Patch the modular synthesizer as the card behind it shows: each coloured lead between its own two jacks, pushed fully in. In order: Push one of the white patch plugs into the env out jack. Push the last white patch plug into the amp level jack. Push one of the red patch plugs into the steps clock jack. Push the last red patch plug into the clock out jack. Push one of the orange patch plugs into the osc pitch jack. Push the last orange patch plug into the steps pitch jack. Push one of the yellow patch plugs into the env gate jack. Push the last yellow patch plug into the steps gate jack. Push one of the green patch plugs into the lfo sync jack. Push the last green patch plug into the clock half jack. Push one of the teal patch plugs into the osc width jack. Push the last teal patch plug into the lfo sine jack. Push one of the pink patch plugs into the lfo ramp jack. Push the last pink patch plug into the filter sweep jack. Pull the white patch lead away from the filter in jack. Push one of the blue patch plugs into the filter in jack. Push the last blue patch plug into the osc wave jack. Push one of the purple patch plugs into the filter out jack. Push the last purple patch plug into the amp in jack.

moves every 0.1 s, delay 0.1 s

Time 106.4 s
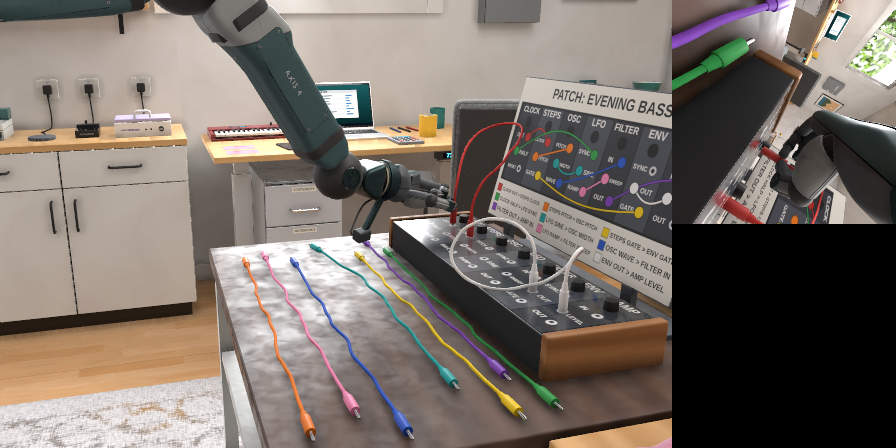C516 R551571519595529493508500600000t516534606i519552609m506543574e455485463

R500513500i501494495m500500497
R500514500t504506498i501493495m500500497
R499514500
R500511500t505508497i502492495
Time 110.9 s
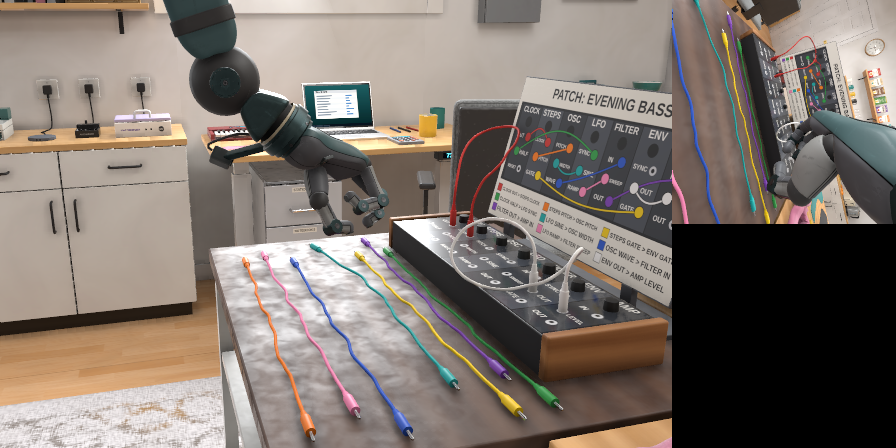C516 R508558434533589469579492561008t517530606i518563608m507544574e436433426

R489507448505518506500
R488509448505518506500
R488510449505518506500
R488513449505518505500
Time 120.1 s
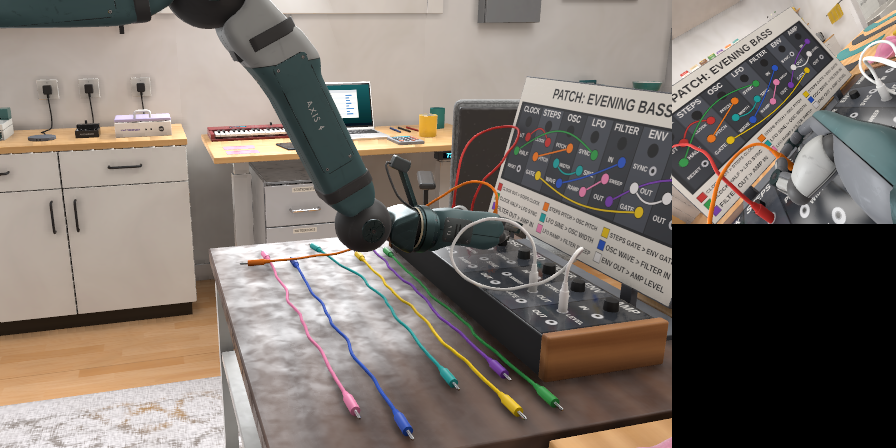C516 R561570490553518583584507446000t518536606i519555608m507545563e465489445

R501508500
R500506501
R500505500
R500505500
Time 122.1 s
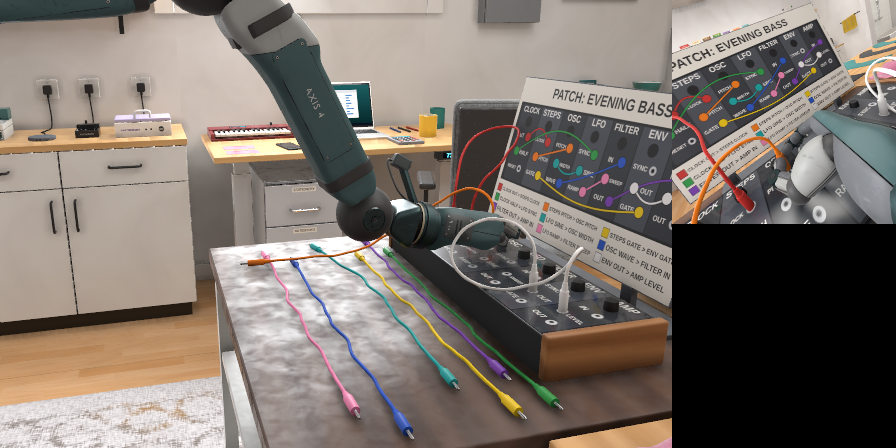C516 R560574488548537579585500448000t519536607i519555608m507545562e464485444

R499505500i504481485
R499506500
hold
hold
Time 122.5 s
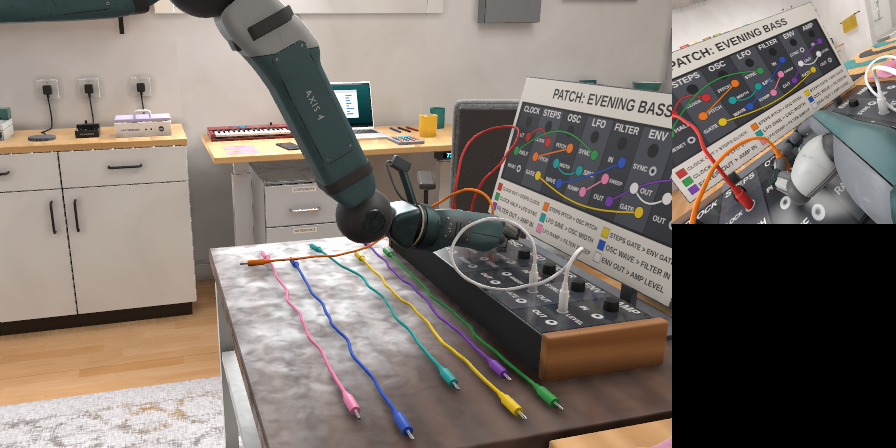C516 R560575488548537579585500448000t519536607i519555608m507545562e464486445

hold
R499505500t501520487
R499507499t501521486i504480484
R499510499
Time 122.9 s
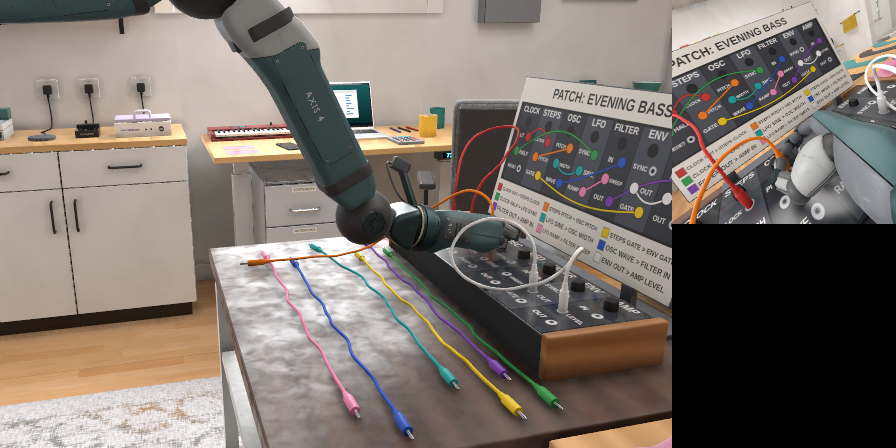C516 R560575488548537579585500448000t519536607i519555608m507545562e464486445

R499511500
R499513500
R498513500
R498514500
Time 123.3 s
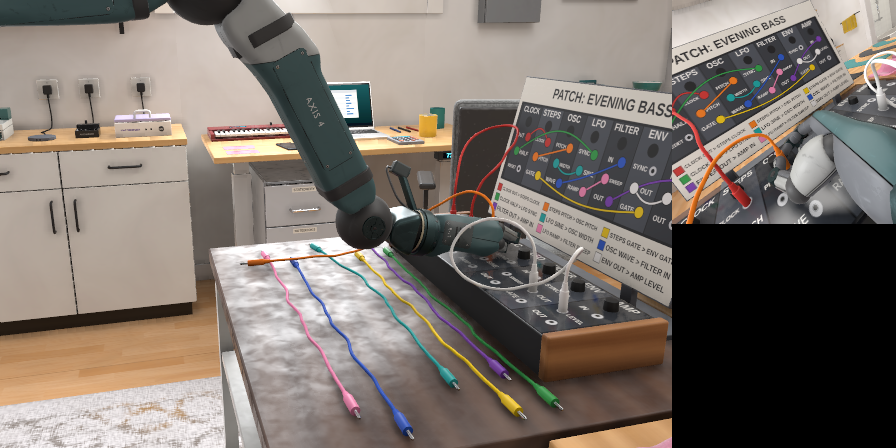C516 R560576488549536579585499448000t521536606i519555608m507545562e465488445

R499514500
Rt500521486i504480485
R499513500499500502500
hold
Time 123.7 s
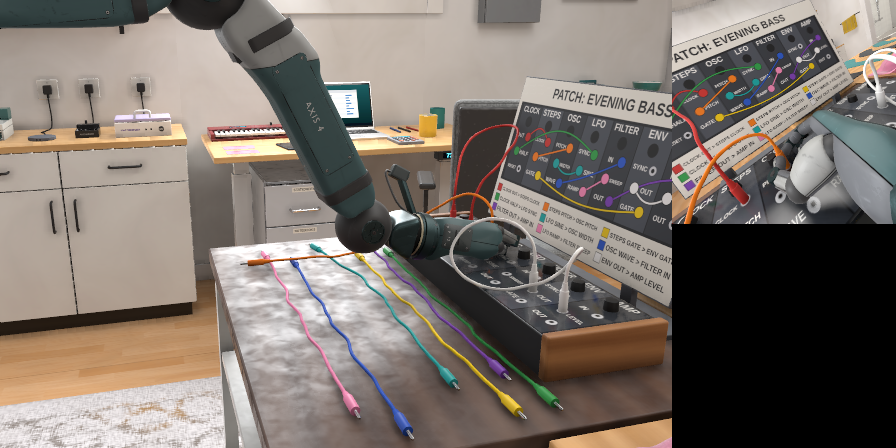C516 R560577488549536579585499448000t521536606i519556608m507545562e465489445

hold
R499506500t499516491i503484490
R499501500t500506497i501494497
R500500500t500499500i500501500
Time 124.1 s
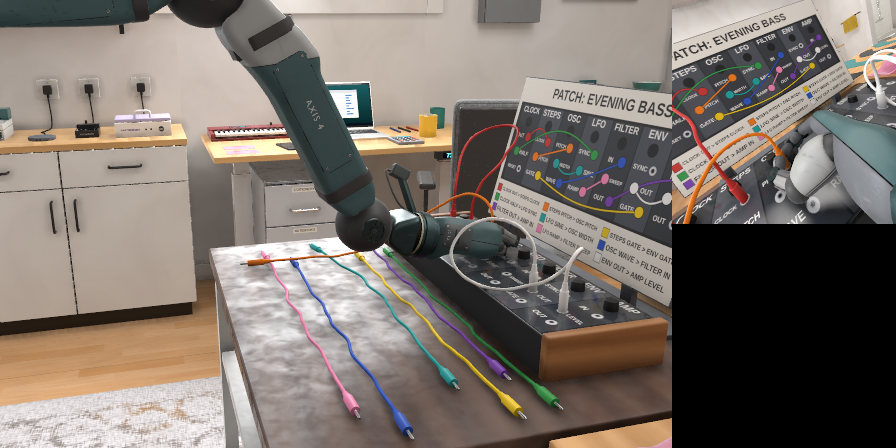C516 R560577488548538579586499448000t521536606i519556608m507545562e465489445

Rt500496501i500503500
Rt500495500i500504499
R501500501
R500498501i500502500
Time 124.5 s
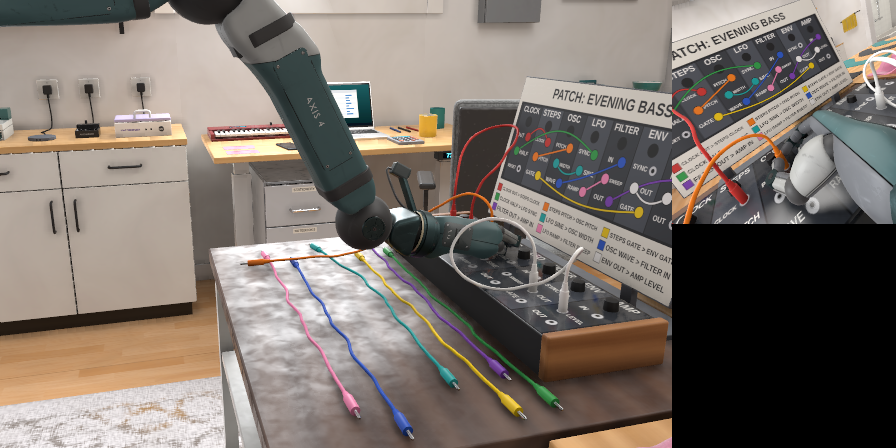C516 R559577488548538579585500448004t522532606i519559608m507545562e465488444

R500496501t498501500i499503500m500499505
R500497500t497501500i499502500m500498507
Rm500498508
R500501500t498500500m500500506
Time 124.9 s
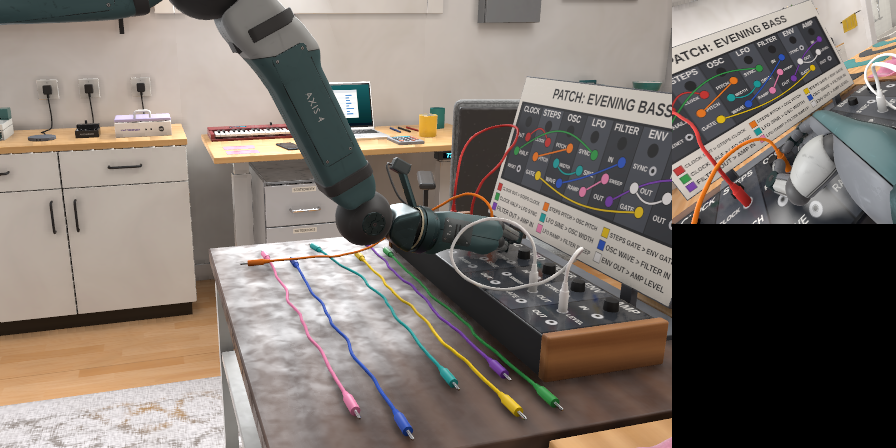C516 R559576488548538579585500448005t519532606i518562608m507543568e464486445

Rm499501505
R500500500
R499494499
R498486496m500500501
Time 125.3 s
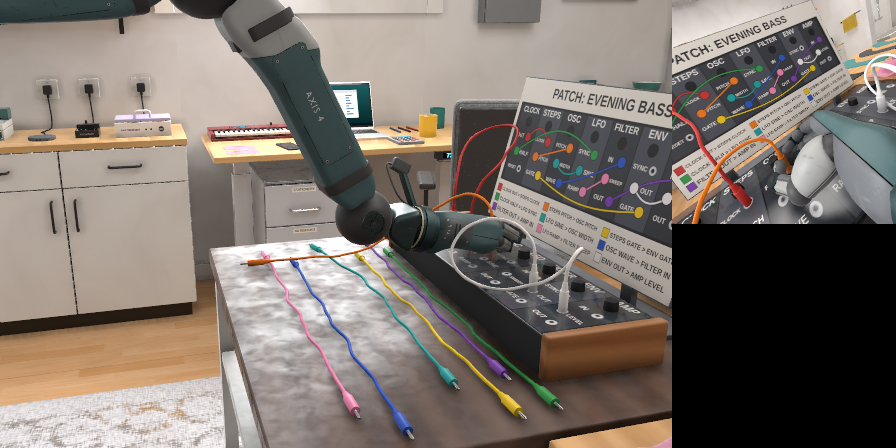C516 R559575488548538579585500448005t518532606i518562608m506544573e464486445

R494477491497500500500
R490474485492500501500
R485474478487499501500
R482479475484497502500
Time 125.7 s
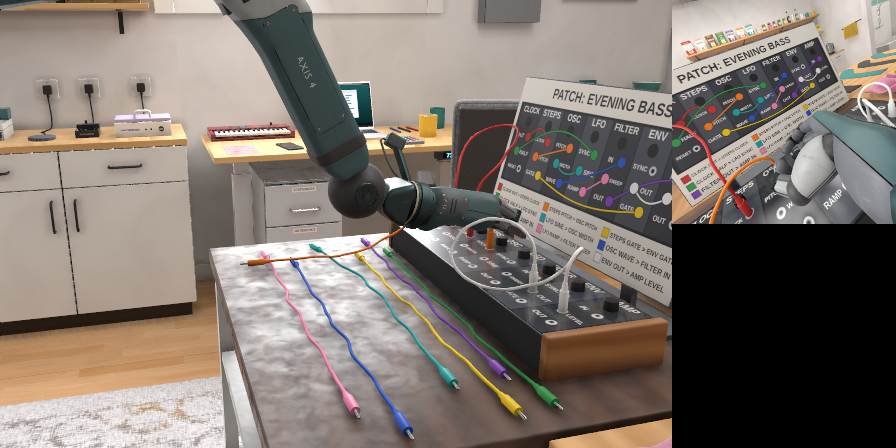C516 R556566483548544576586497448005t518532606i518562608m506543574e463476443

R479484481482496502500
R477489489482493502500
R477494496482492502500
R477496500482491503500
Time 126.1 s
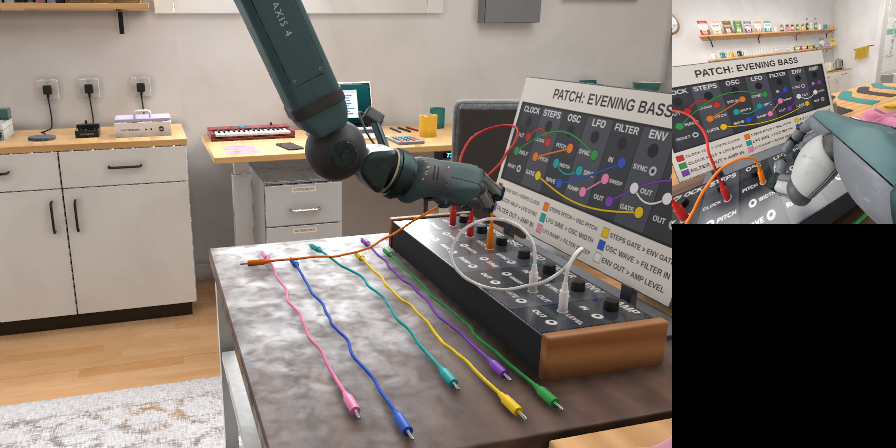C516 R547560475542563566589486457005t518532606i518562608m506543574e457460438

R476497503483490503500
R476498505483489502500
R476499507483489502500
R476500507484488502500
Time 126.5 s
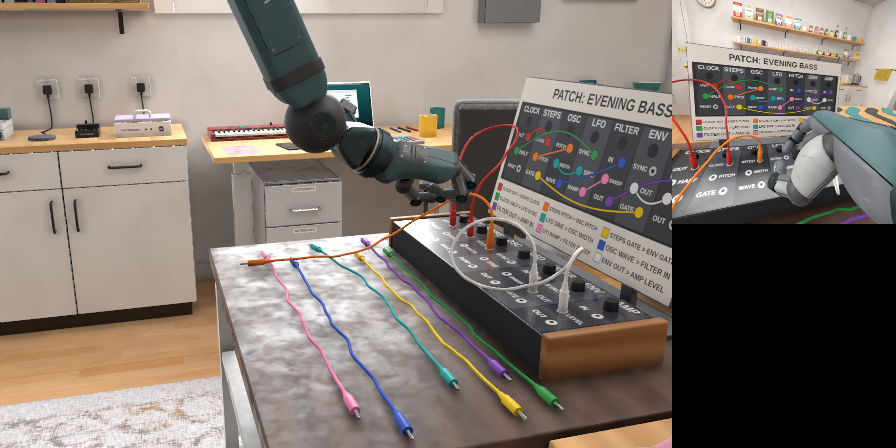C516 R537559476531579553595480474005t518532606i518562608m506543574e452452438

R476500508485488502500
R477500509485488502500
R477501510485487502500
R476502510485486502500
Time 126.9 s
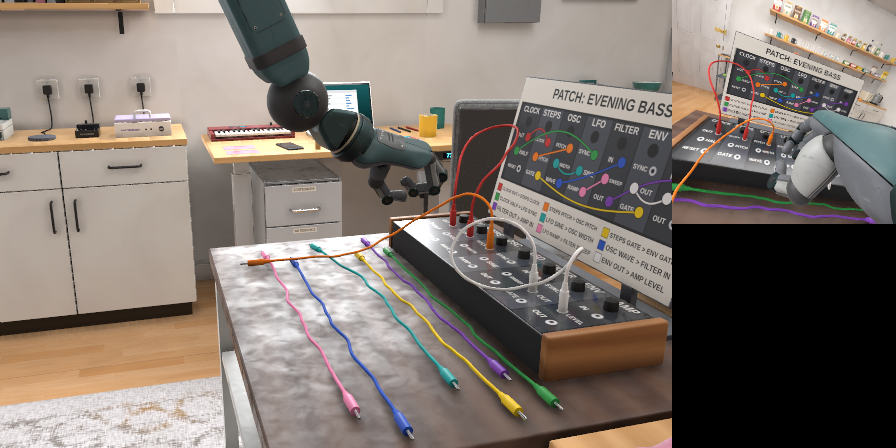C516 R527559478521590539598479496005t518532606i518562608m506543574e447446439

R476502511486486502500
R476502511487486502500
R477502510487486502500
R476503510487485501500
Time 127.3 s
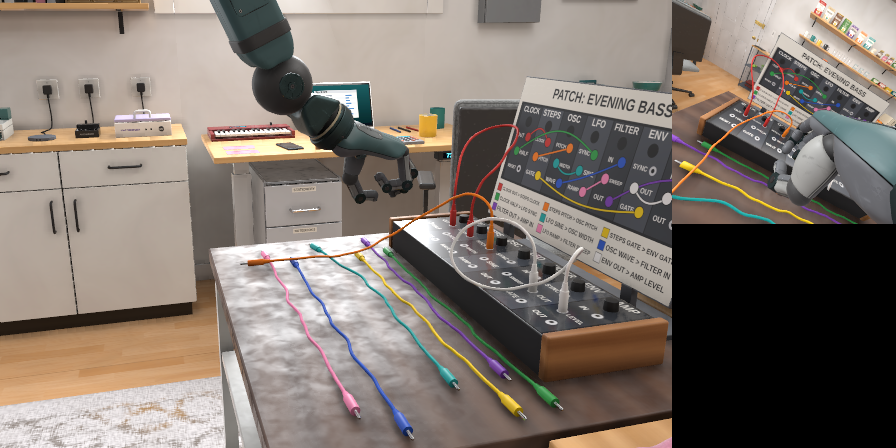C516 R517560481513596523596482520005t518532606i518562608m506543574e442441441

R476504510487485501500
R475506511488485501500
R475507511488484501500
R474509511488484501500
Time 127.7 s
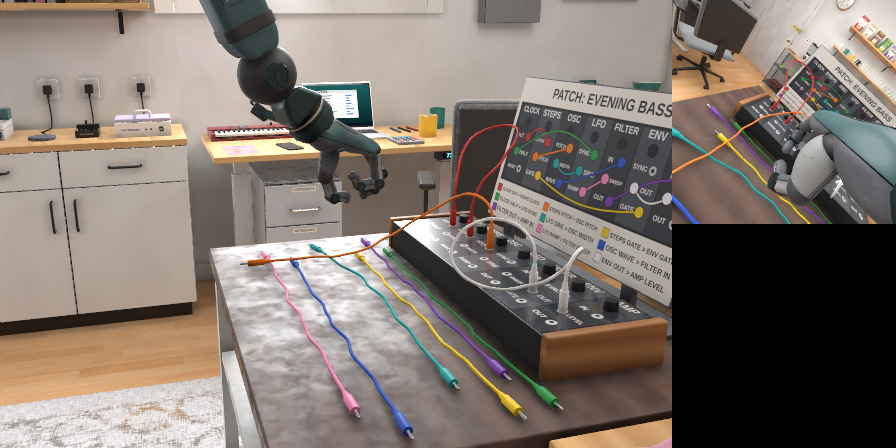C516 R506561484509599508590489543005t518532606i518562608m506543574e438439443

R472512511489484501500
R470517512490484501500
R470526512492486501500
R471532511495489500500
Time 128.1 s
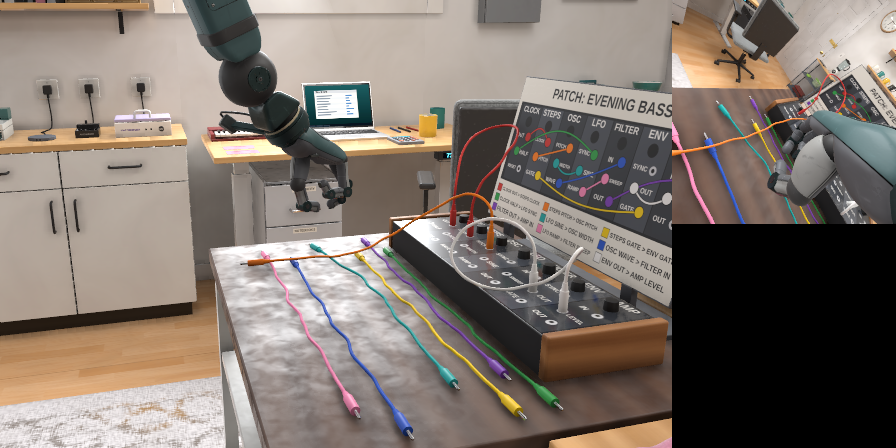C516 R495567488508599494577498564005t518532606i518562608m506543574e435438447

R476531509498493500500
R482526506499496500500
R489519504500498500500
R493513503500499500500
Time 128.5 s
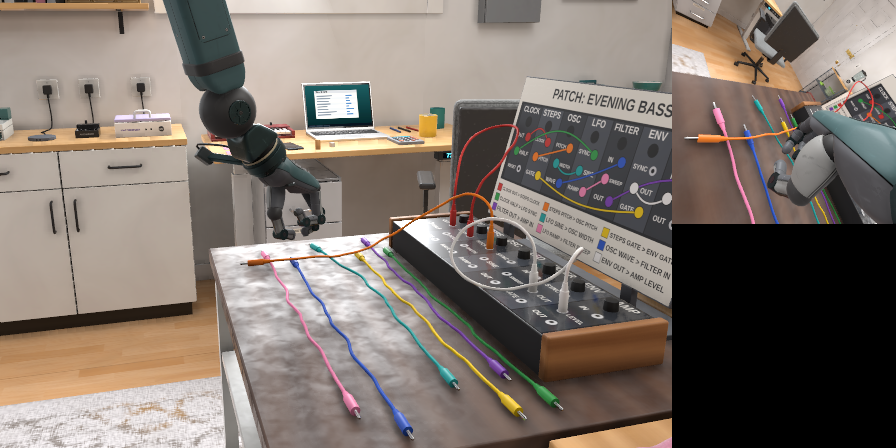C516 R486578490509599491571500571005t518532606i518562608m506543574e438444453

R496507503
R498504501
R499502501500500500500
hold
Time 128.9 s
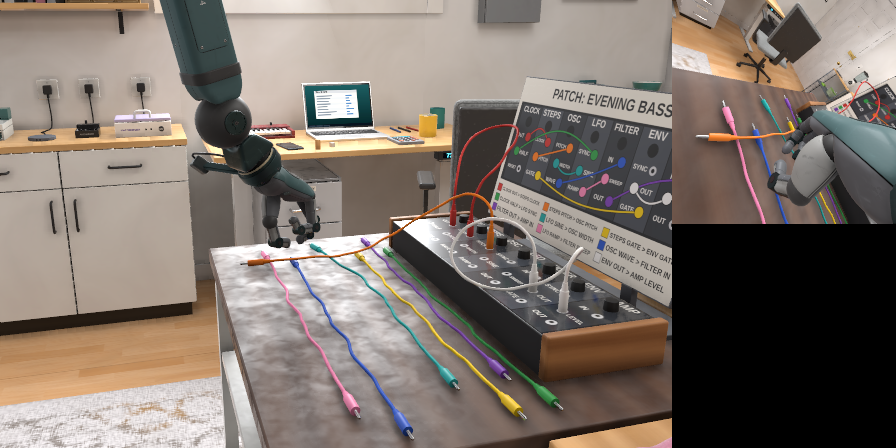C516 R484581491509599491570500571005t518532606i518562608m506543574e439447455

hold
hold
R499503503499497498500t499498500i499501500
R497505507498493497500
R494506511496489495500i500501500
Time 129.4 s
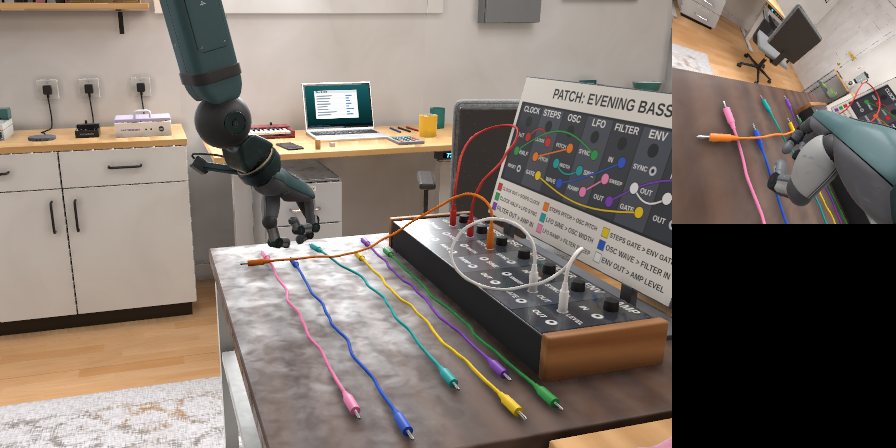C516 R484581492510599491569500572006t518532606i518562608m506543574e439447456

R492507513495486493500
R491509515495485492500
R492510515495485492500
R492512516496486492500
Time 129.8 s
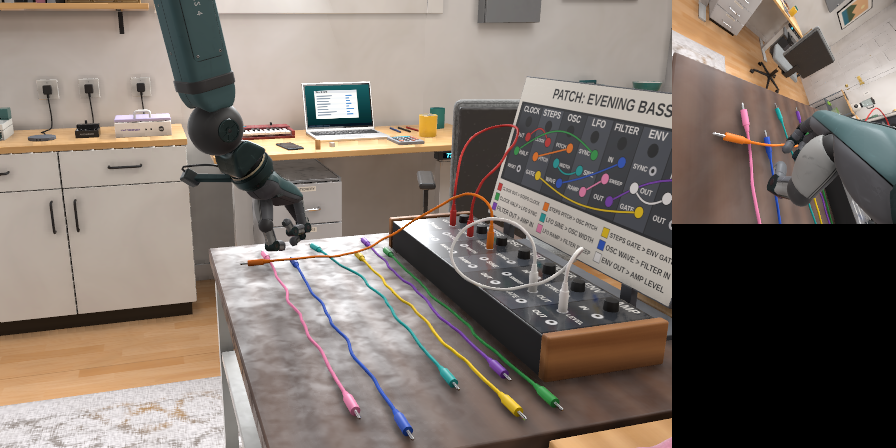C516 R482583496521597488554499584008t517531606i518563608m506544574e438449460

R492515514496487493500
R494515510497491495500
R497515505
R498511502500499499500
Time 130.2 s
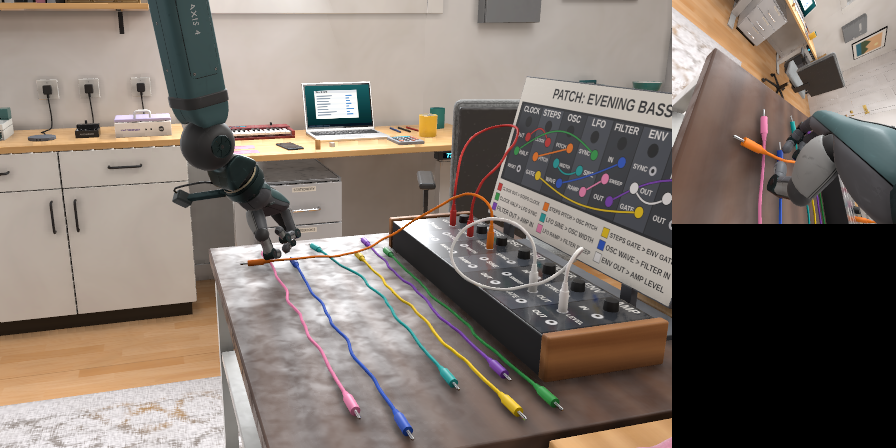C516 R479588502532594487538499592008t517531606i518563608m506544574e438454465

R499508501
hold
R500503500
hold
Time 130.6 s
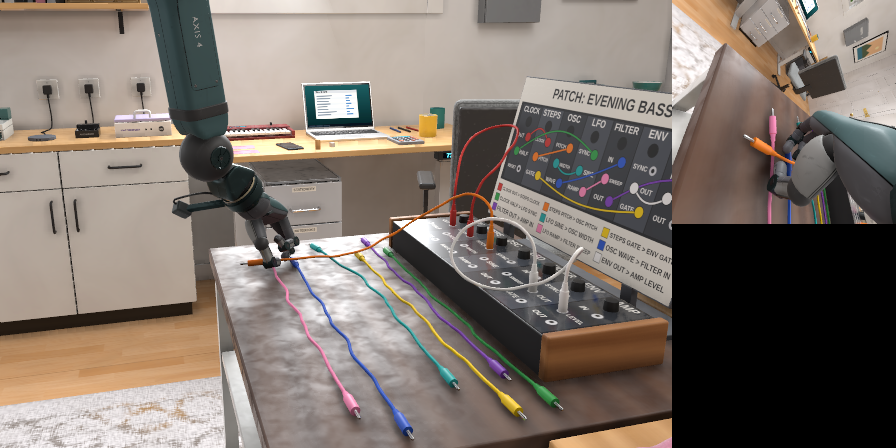C516 R479592502533593488537499593008t517531606i518563608m506544574e439457467

Rt500505500i500495500
hold
Ri500495500
Ri501495500
Ri501495500
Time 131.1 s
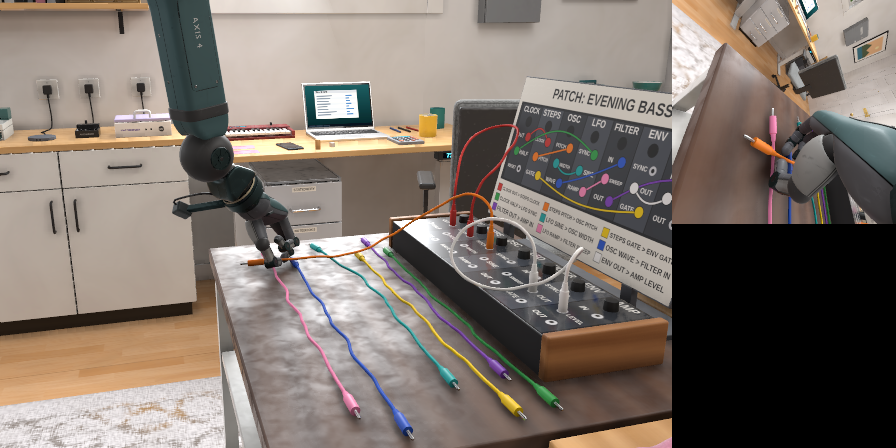C516 R479592502533593488537499593001t517535606i518559608m506544574e439458467

Rt500497500i501495500
Rt500496500i500495499
Ri500495499
Ri500495499
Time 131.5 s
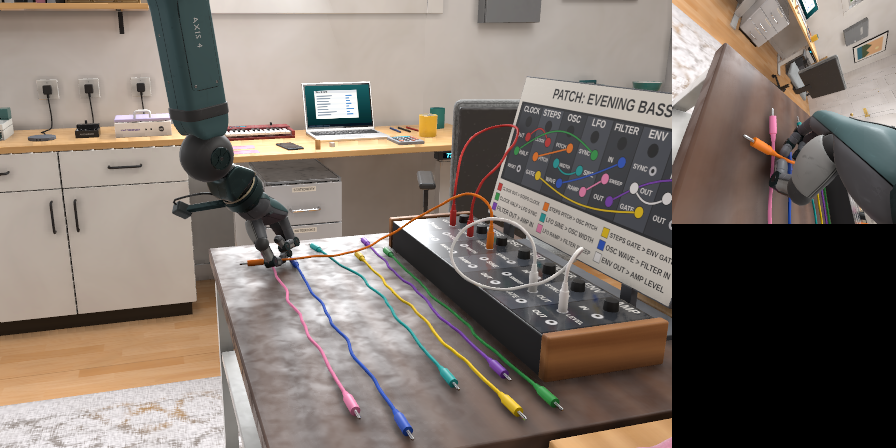C516 R479592502533593488537499593000t517533606i519553608m506544574e439457467

Ri501495499
Rt501505498i501496497m500500499
Rt501511496i502493495m500500497
Rt501515494i502489492
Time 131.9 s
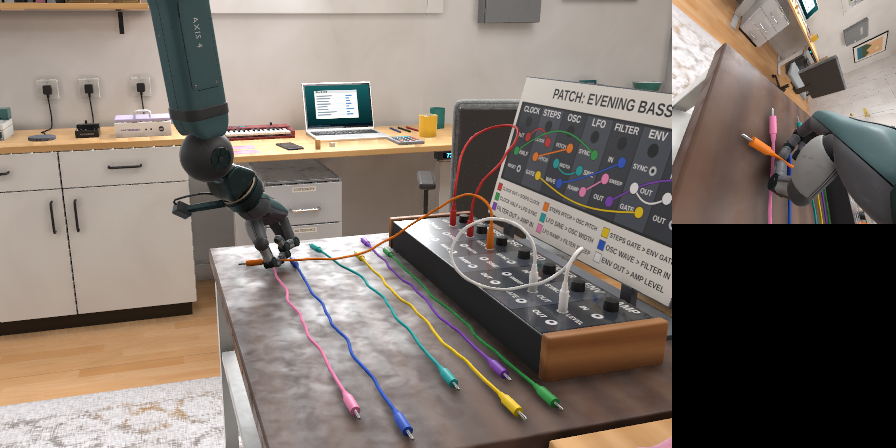C516 R479592502533593488537499593000t518532606i520549608m506544574e439457467

Rt501513494m500500497
Rt501512494m500500497
Ri502489492m500500497
Rt500512494m500500497
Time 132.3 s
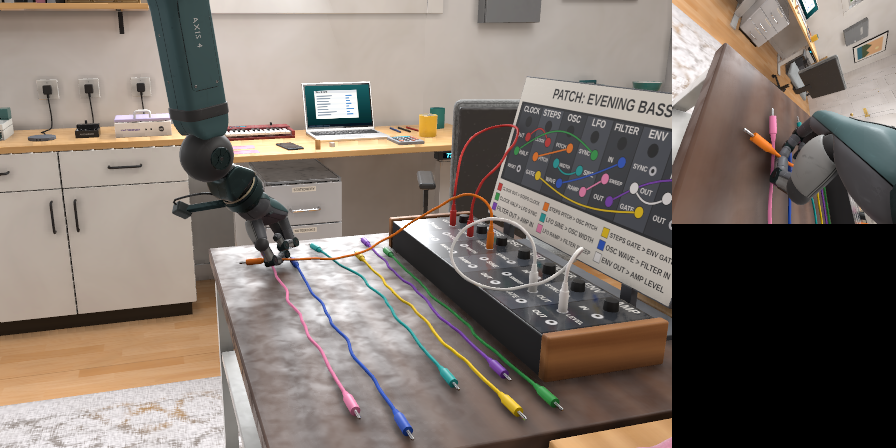C516 R479592502533593488537499593000t519538605i520548606m506544570e439457467

Rm500500497
Rm500500497
Rt501512494m500500497
Rm500500497
R499499497m500501498
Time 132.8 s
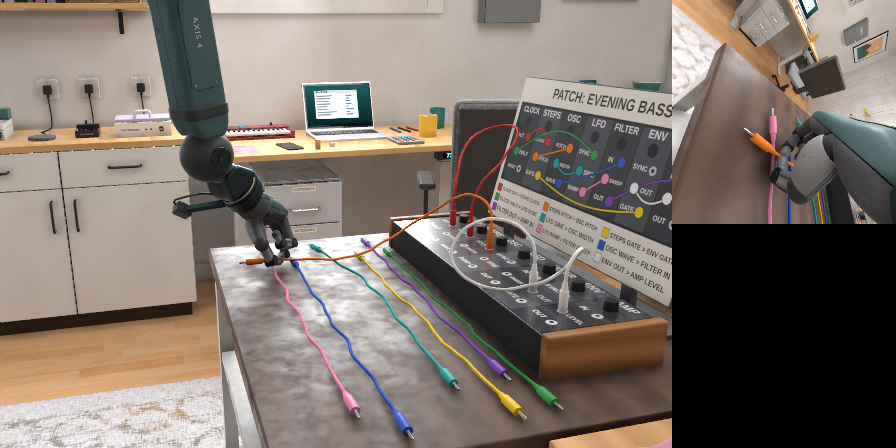C516 R479592502533593488537499593000t519538605i520548607m506544565e439457467

R498497493
R497496487500502500500m500501499
R497497481500503500500
R496500476500504500500
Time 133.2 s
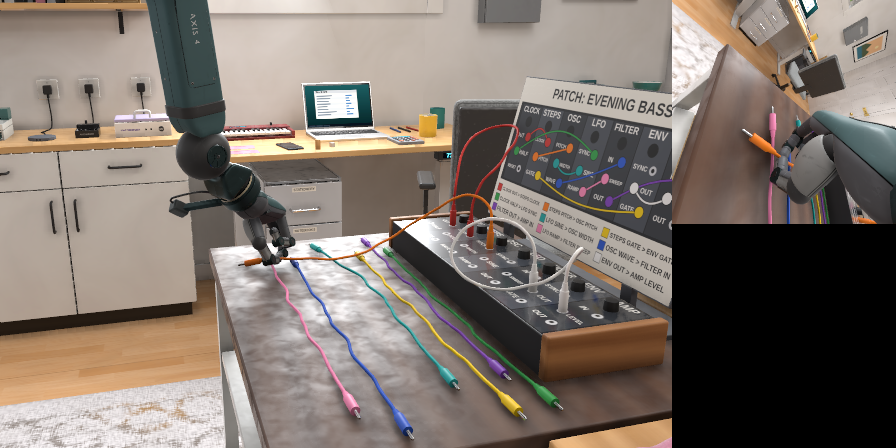C516 R478590499533593487538499592000t519538605i520548607m506545563e439456465

R495504475500504500500
R496505481t500509495i501492494m500500501
R499503491t500502498i500503498m500499505
Rt499494502i498513501m500499509
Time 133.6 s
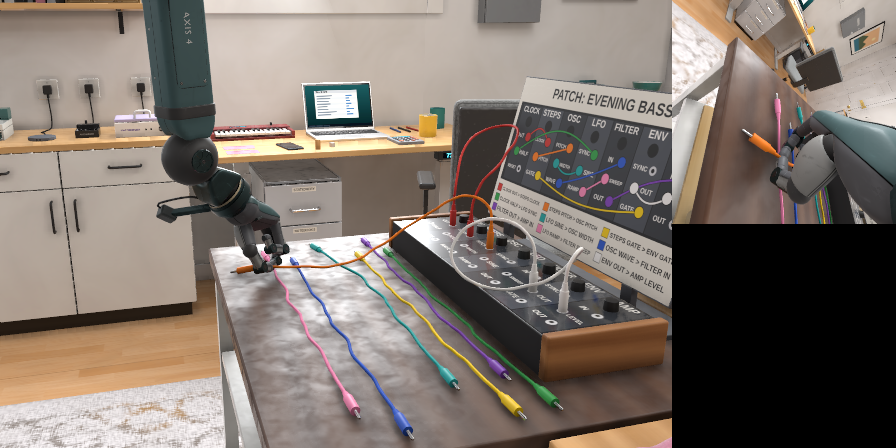C516 R476591490533593486543499590000t519538605i520548607m506545563e441455463

Rt499492501i498515501m500501508
Rt499491502i497514502m500500506
Rt500496501i499507501m500499504
Rt500499500i499501500
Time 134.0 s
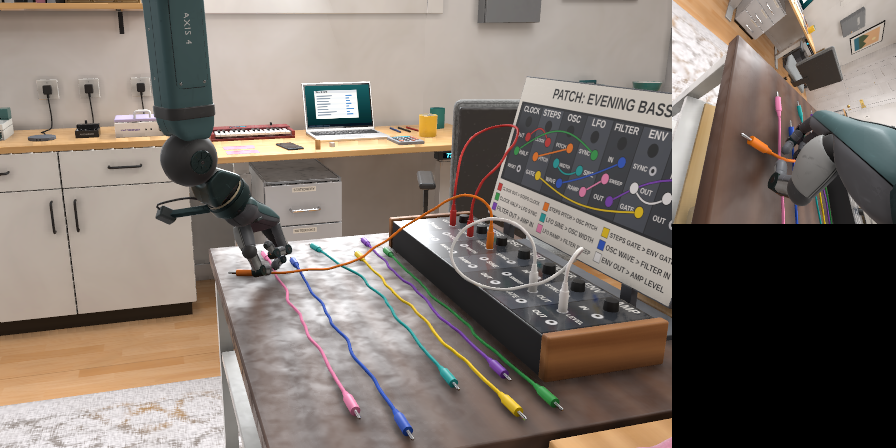C516 R476591490533593486543499590007t518531606i518562607m506545572e441455462

hold
hold
Ri500499500
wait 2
R495495500500501502500
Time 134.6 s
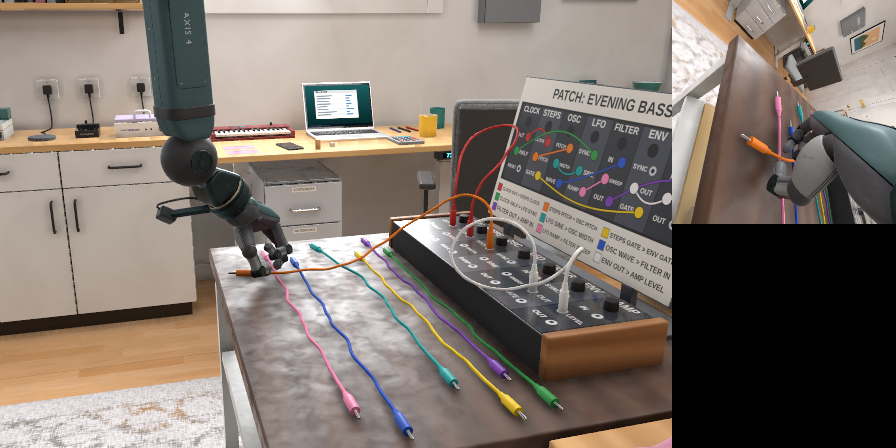C516 R476591490533593485543499590008t518530606i518564608m506543574e441455462

R490489500501502503500
R487485500502503504500
R486485500502503504500
R489487500501503504500
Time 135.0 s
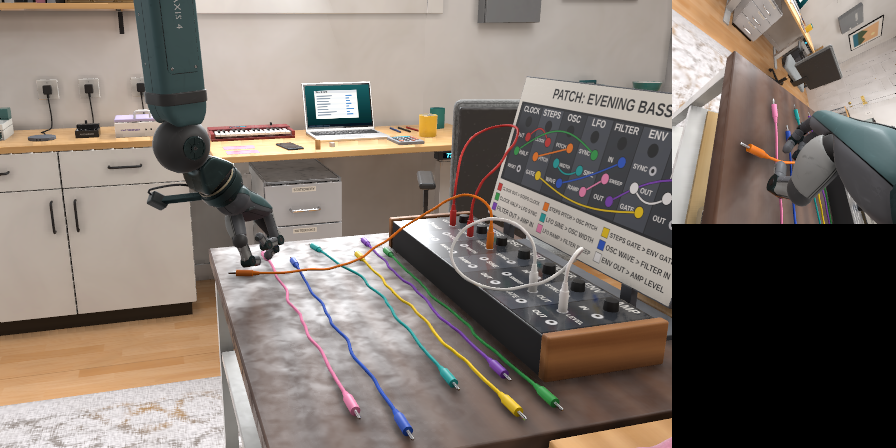C516 R472586490528595486546499589008t518530606i518564608m506543574e438450461

R492491500501502503500
hold
R498500500
hold
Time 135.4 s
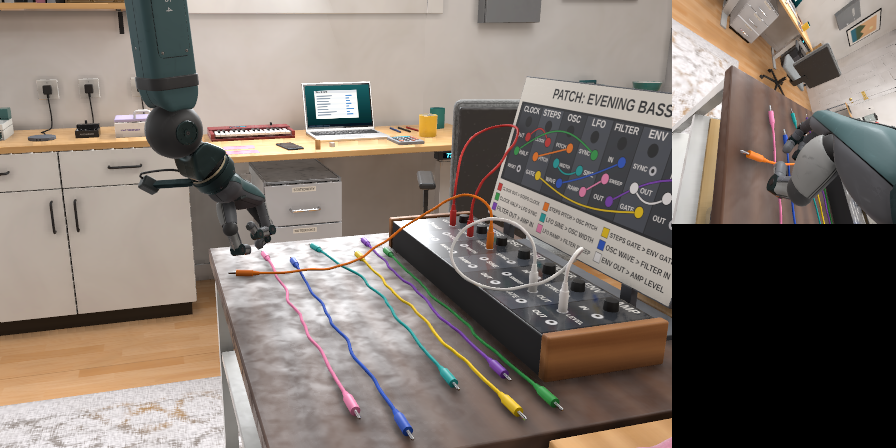C516 R469582490525596487548500588008t518530606i518564608m506543574e435446460

hold
R498506501
R497512502500499500500
R495518503500498500500
R494520503
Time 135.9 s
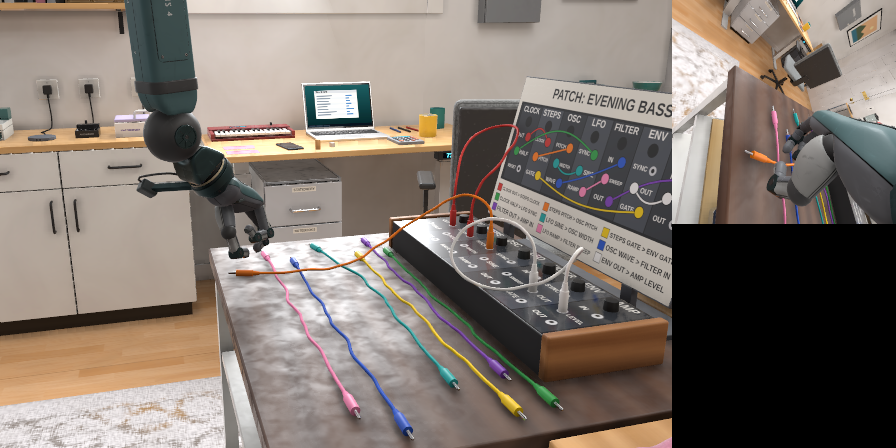C516 R468585490525596487547500588008t518530606i518564608m506543574e435448461

R496518502500499500500
R499515501
R500510501
R500507501
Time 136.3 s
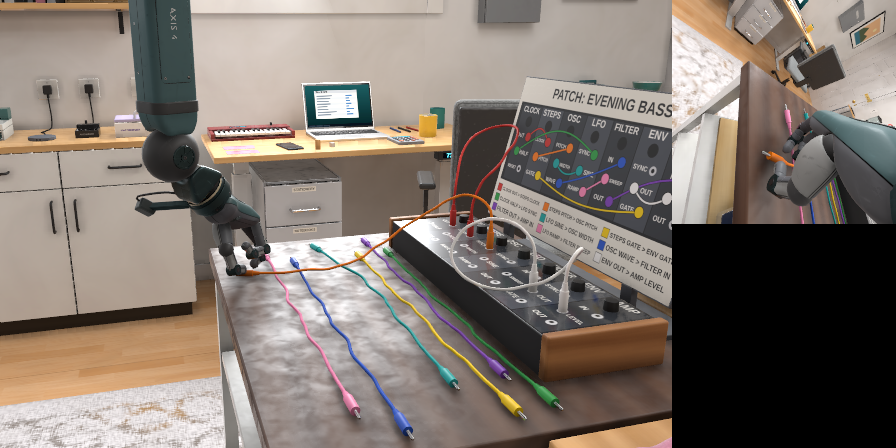C516 R467591491525596487546500589008t518530606i518564608m506543574e438454465

hold
hold
Rt500505500i500495500
hold
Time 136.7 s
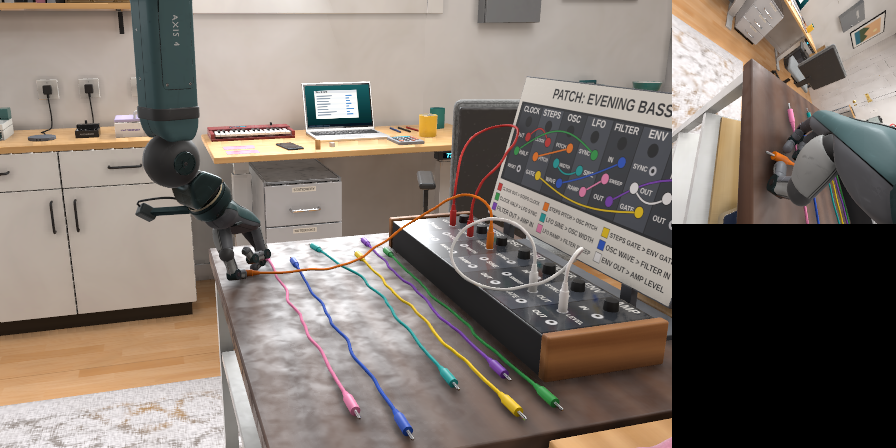C516 R467593491525596487546500589008t518530606i518563607m506543574e438455465

R500502499
Ri500496500
Rt500499499i500498499
Rt501506496i502492496m500500498
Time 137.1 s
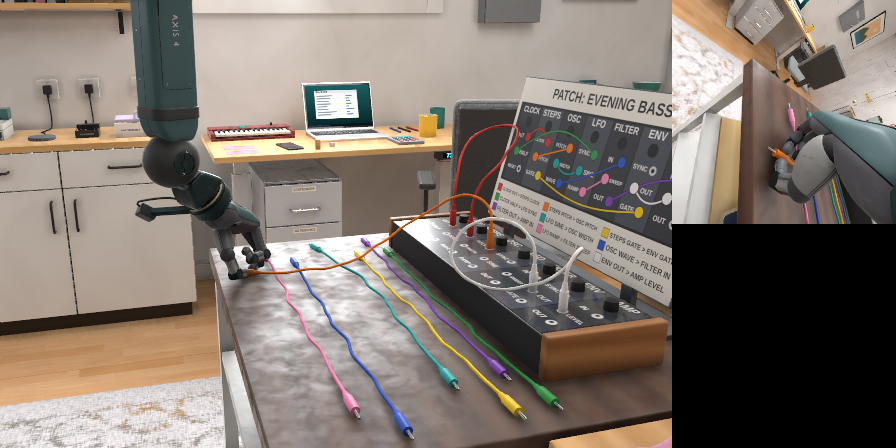C516 R467593491525596487546500589001t518535606i518559607m506543574e438455465

Rt502512492i503488492m500500497
Rt502514492i503487492m500500497
Rt501512495i501487494m500500497
R500502500t502513495i499486493m500500497
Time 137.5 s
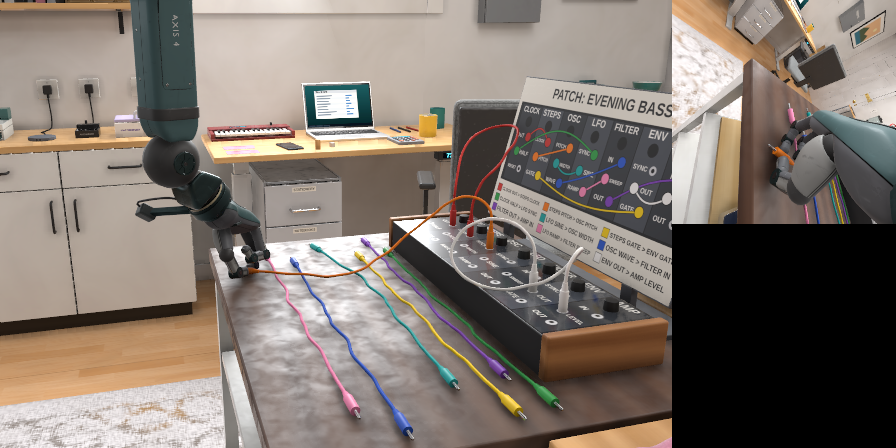C516 R467593491525596487546500589000t518537603i522556606m506543572e438455465

Rt502509497i502489495m500500497
Rt502510495i502489493m500500497
Rt502512494i502487492m500500497
Rt502513493i501486491m500500497
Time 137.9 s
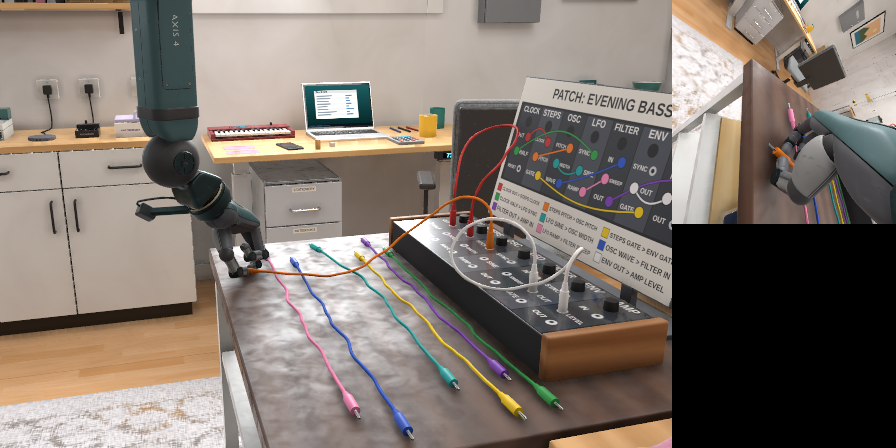C516 R467593491525596488546500589000t518537605i521556607m506543568e438455465

R500503499501502502500t502511494i499488492m500500497
R501502499503507505500t502510495i500489493
R502501499504511508500t502509496i501490493m500501498
R501501499505513508500t502508497i500490494
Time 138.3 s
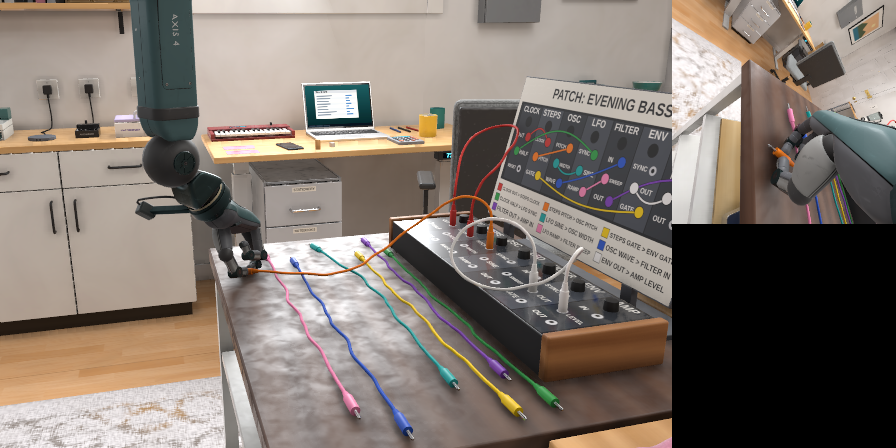C516 R467593491521597488550500587000t518537604i521556607m506543565e438455465

R501502499506514508500t502507497i496492495
R501502499506514508500t503503499i495496497m500501499
R501501499506513507500t502501500i500497498
R500501499507513506500
